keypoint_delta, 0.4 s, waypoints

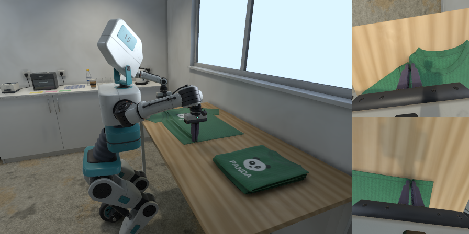R 115 543 1105, 0 100 0, -94 0 -35, 8. L -102 544 1685, 1 100 0, 94 -1 35, 8. Base. Camera 1338, 0 34 94, 100 0 0

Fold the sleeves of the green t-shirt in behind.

R500489499495499500504499503 L500489501502500501494499498 B499500500
